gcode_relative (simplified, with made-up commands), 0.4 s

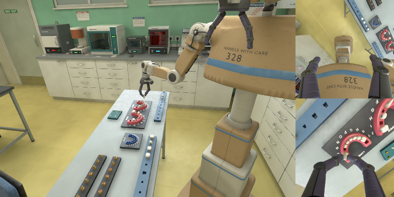R 91 -675 95, 15 -2 -99, 98 -15 16, 6, tips 0 -10 145, 0 12 146. L 281 -43 575, 0 0 -100, 0 -100 0, 126, tips 0 75 146, 0 -74 147. Base. Camera 899 184 679, -62 -63 -46, -70 71 -3

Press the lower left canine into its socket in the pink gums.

T1 G91 G1 X6.3 Y0.0 Z-6.0 A0.0 B-0.2 C1.3 S0.0
T2 G91 G1 X-0.3 Y-0.1 Z0.1
